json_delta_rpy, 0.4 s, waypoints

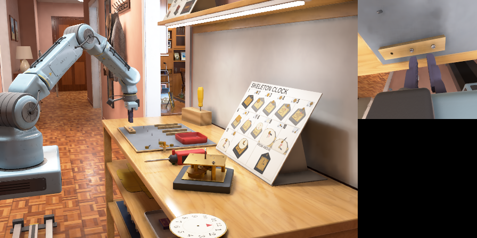R 510 411 67, 0 1 -100, 0 -100 -1, 16. Base. Camera 171 -1255 387, 32 93 -19, 94 -33 0

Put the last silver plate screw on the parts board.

{"arm": {"position": {"x": 15.9, "y": -138.5, "z": 18.0}, "rotation": {"roll": -0.4, "pitch": 0.1, "yaw": -0.6}}}
